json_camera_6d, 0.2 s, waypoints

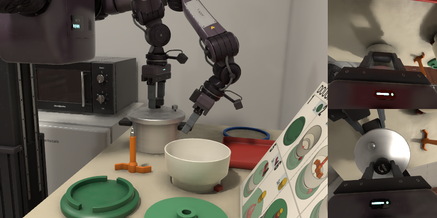R -24 -19 995, -2 97 23, -44 20 -88, 47. L 75 54 989, -52 80 31, -23 22 -95, 56. Base. Camera 357, 2 -97 -23
{"right": {"position": [-0.024, -0.019, 0.995], "rotation": [0.898, 0.122, -0.422, -0.439, 0.198, -0.877], "gripper": 0.047}, "left": {"position": [0.075, 0.054, 0.989], "rotation": [0.824, 0.562, -0.069, -0.227, 0.216, -0.949], "gripper": 0.056}, "base": [0.000, 0.000, 0.000]}

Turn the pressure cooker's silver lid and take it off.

{"right": {"position": [-0.024, -0.019, 0.995], "rotation": [0.916, 0.111, -0.386, -0.401, 0.205, -0.893], "gripper": 0.037}, "left": {"position": [0.075, 0.055, 0.989], "rotation": [0.829, 0.555, -0.071, -0.228, 0.219, -0.949], "gripper": 0.046}, "base": [0.001, 0.001, 0.000]}
